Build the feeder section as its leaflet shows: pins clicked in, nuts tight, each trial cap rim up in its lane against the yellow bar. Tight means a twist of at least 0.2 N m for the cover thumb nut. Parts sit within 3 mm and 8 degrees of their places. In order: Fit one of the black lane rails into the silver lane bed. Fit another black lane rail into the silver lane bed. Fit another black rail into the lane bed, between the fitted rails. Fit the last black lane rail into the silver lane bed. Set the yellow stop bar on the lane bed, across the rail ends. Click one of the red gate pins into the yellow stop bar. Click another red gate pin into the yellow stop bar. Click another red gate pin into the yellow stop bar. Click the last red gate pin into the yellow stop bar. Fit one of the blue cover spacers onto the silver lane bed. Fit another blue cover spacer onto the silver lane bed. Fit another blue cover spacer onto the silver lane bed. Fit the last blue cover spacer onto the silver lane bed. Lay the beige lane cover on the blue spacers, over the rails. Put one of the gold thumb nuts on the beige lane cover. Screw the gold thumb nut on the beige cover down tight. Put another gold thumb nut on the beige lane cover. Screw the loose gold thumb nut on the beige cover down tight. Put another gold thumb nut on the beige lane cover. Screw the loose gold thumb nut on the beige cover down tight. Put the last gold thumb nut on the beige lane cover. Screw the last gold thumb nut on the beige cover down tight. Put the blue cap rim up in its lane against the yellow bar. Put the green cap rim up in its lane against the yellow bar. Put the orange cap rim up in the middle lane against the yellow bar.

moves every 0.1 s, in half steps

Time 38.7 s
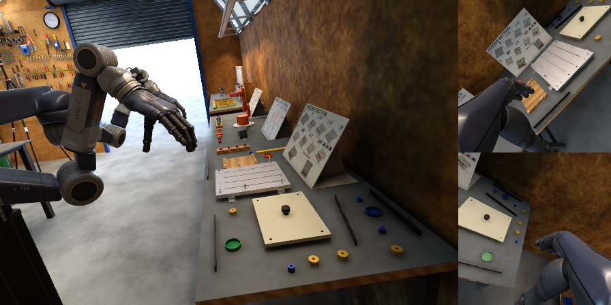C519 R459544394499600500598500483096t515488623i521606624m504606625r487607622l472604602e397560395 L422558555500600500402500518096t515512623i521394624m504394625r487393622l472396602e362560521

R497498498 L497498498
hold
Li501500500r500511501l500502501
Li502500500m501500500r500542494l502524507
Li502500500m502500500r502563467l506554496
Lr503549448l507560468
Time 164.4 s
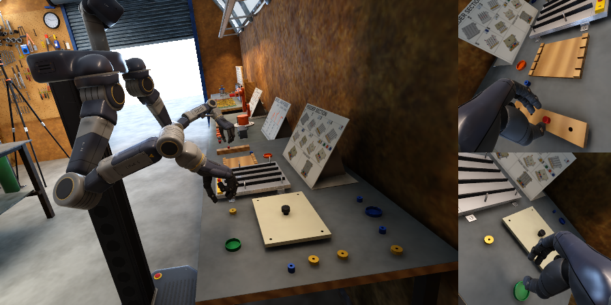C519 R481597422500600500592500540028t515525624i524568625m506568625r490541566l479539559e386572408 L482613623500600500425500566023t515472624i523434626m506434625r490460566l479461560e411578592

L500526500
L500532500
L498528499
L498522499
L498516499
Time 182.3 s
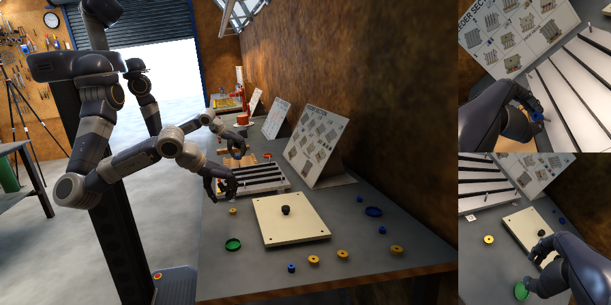C519 R481597422500600500592500540028t515525624i524568625m506568625r490541566l479539559e386571408 L496609539500600500400500494009t514467624i524444626m506442626r490457556l478459551e401588564

L498498503498500492500
L499498502498500492500
L497502501500500493500
L497506501t501492498i499505498m500505498
L497508501
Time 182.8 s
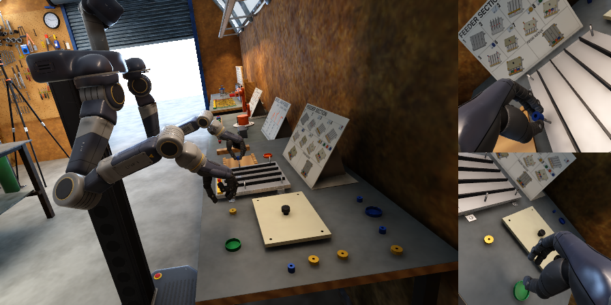C519 R481597422500600500592500540028t515525624i524568625m506568625r490541566l479539559e386571408 L496610539507600499400507494009t514467624i524444626m506442626r490457556l478459551e397588562

L499508502
L499508502
L499508502
L497510501
L496510502
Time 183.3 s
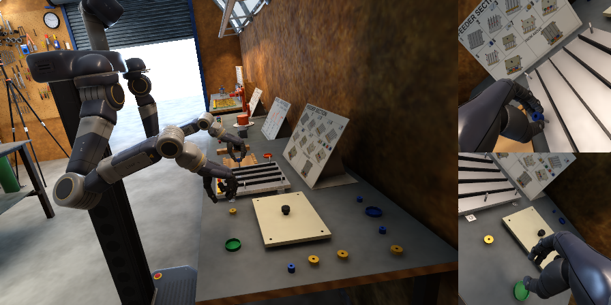C519 R481597422500600500592500540028t515525624i524568625m506568625r490541566l479539559e386571408 L496613539506600499400506494009t515468624i524445625m506442625r490457556l478459551e396588562

L496510502
L497512501
L497512501
L497510501
L496510502
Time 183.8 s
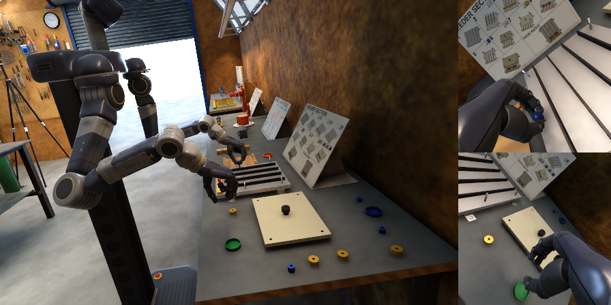C519 R481597422500600500592500540028t515525624i524568625m506568625r490541566l479539559e386571408 L496616539506600499400506494009t515467624i524444625m506442625r490457556l478459551e395588562

L496510502
L497512501
L497512501
L497510501
L496510502
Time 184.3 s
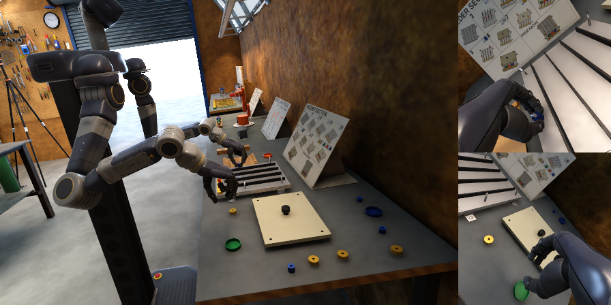C519 R481597422500600500592500540028t515525624i524568625m506568625r490541566l479539559e386571408 L496619539506600499400506494009t515467624i524444625m506442626r490457556l478459551e394588561

L496510502
L496510502
hold
Lt502492498i498506498
hold
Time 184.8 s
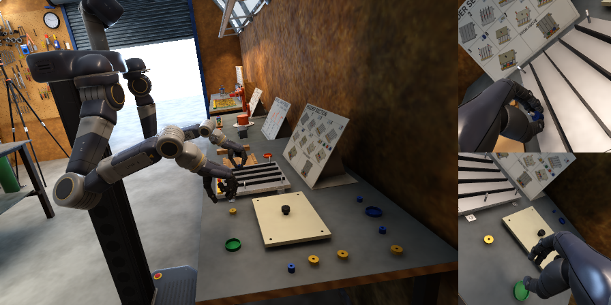C519 R481597422500600500592500540028t515525624i524568625m506568625r490541566l479539559e386571408 L496621539507600499400507494009t515467624i524444626m506442626r490457556l478459551e393588561

hold
Lt500496499i499503499m500503499
Lt499500500i500501500m500501500
Lt500501500i500499500m500499500
Lt500503500i500498500m500497500
L499500502t500504500i500497500m500496500
Lt500508500i500490499m500492499r500501502l500501502
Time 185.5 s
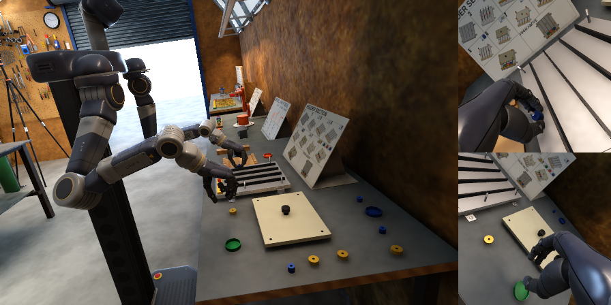C519 R481597422500600500592500540028t515525624i524568625m506568625r490541566l479539559e386571408 L496621539506600499400506494014t516469624i524441626m506439626r490457556l478459551e393588561

Lt500509500i500490499r500500504
Lt499508501i500494500r500501503l501502505
Lt499506500m500499500r500501506l501501503
Lt499505500
L497490501r500501505l500500502
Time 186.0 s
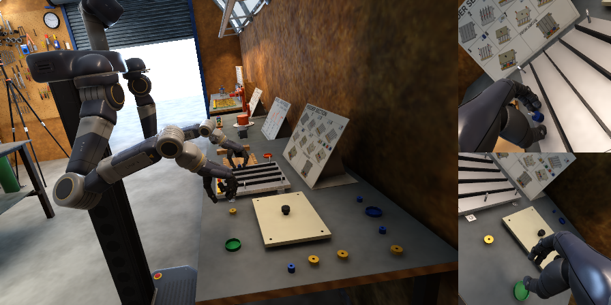C519 R481597422500600500592500540028t515525624i524568625m506568625r490541566l479539559e386571408 L496621539506600499400506494030t515478624i524432626m506432625r490459563l479460556e393588561

L497466501t500502501r500500502
L496440511500504500500t500497501r500500502l500500502
L488424528499508502500t500494500
L479426551501510503500l501500502
L469438568501512503500
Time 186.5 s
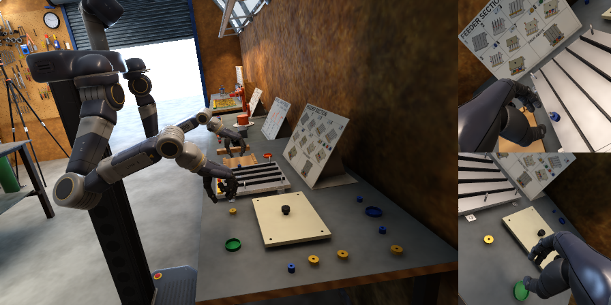C519 R481597422500600500592500540028t515525624i524568625m506568625r490541566l479539559e386571408 L494606545505600499400505499028t515475624i524432626m506432625r490459566l478461559e396588562

L465450579501514503500
L461462586501516503500
L461472591501516503500
L461478591500514504500
L461484591500514504500
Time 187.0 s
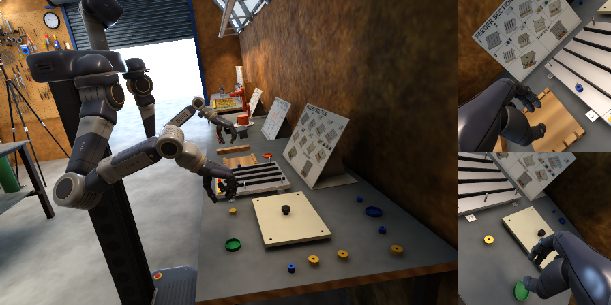C519 R481597422500600500592500540028t515525624i524568625m506568625r490541566l479539559e386571408 L484596568503600499401503513027t515474624i524432626m506432625r490459566l479461559e395588562

L461488591501516503500e513498522
L462492589502514504500
L464498581502512504500
L469502568501512503500
L475504555502510501500
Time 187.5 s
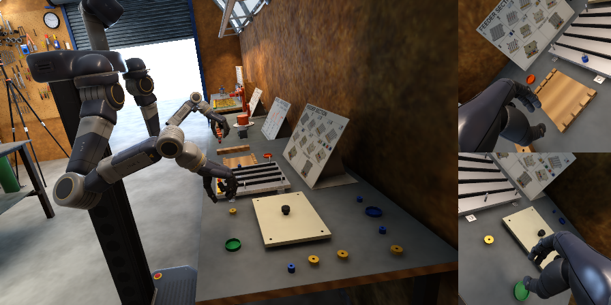C519 R481597422500600500592500540028t515525624i524568625m506568625r490541566l479539559e386571408 L475594591500600500403500526027t515474624i524432626m506432625r490459566l479461559e398588567

L480506542502506501500
L485508529500504500500
L492508518
L496506507
hold
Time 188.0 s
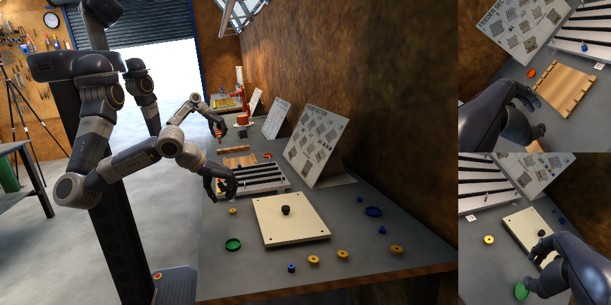C519 R481597422500600500592500540028t515525624i524568625m506568625r490541566l479539559e386571408 L472596598500600500404500529027t515474624i524432626m506432625r490459566l479461559e399588569

hold
hold
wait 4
B502500500
B511499500
L498500499 B523498500
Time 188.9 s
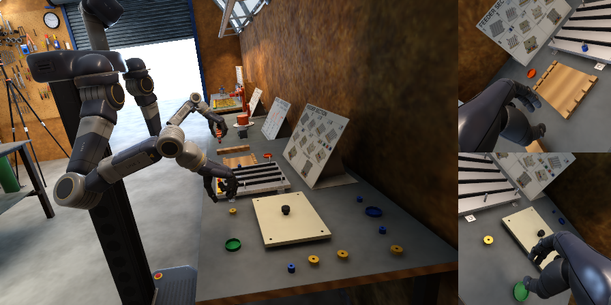C519 R482596422501600500592499540028t515525624i524568625m506568625r490541566l479539559e388571408 L473596597501600500404501529027t515474624i524432626m506432625r490459566l479461559e401588568

B535497500
L512504500501500503500 B544496500
B550495499
B553495499
B552496500
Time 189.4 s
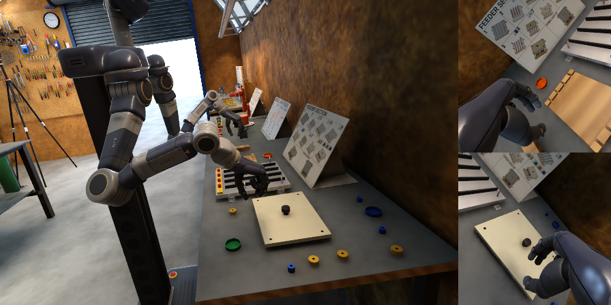C519 R507597421500600500592500540028t515525624i524568625m506568625r490541566l479539559e412571407 L498597596500600500404499529027t515474624i524432626m506432625r490459566l479461559e425588568

B548496500
B541496500
B532497500
B520499500
hold
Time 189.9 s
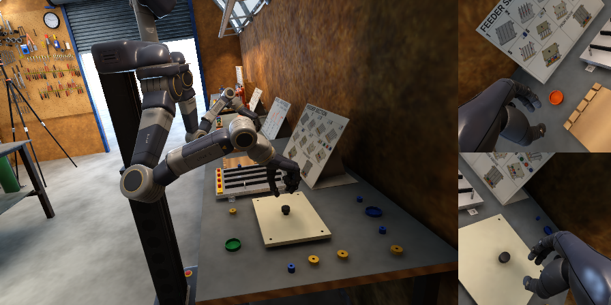C519 R528597421500600500592500540028t515525624i524568625m506568625r490541566l479539559e431572407 L519597596499600500404499529027t515474624i524432626m506432625r490459566l479461559e445588567

hold
hold
hold
hold
hold
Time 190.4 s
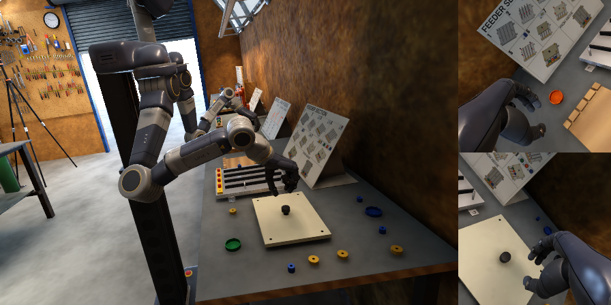C519 R527597421500600500592499540028t515525624i524568625m506568625r490541566l479539559e432571406 L518596596500600500404500529027t515474624i524432626m506432625r490459566l479461559e445588567

hold
hold
hold
hold
R497494485500510500500
